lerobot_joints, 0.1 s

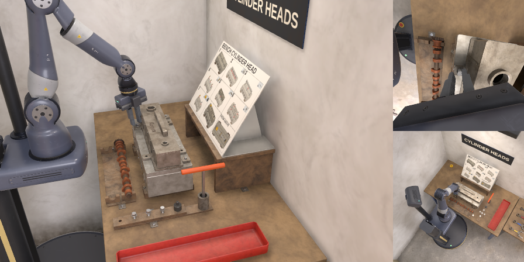R joints -5 16 117 -1 41 -109, 376 27 136, 9 0 -100, 90 42 8, 18. Torso joints 545. Base. Camera 261 -1239 793, 24 84 -49, 96 -28 -1
{"j1.pos": -5.2, "j2.pos": 16.3, "j3.pos": 117.4, "j4.pos": -0.7, "j5.pos": 40.9, "j6.pos": -109.5, "grip.pos": 17, "t1.pos": 544.7, "forward.pos": 0.0, "left.pos": 0.0, "turn_left.pos": 0.0}

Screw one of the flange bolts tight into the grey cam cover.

{"j1.pos": -5.4, "j2.pos": 16.9, "j3.pos": 117.3, "j4.pos": -1.4, "j5.pos": 40.4, "j6.pos": -136.8, "grip.pos": 17, "t1.pos": 544.6, "forward.pos": 0.0, "left.pos": 0.0, "turn_left.pos": 0.0}
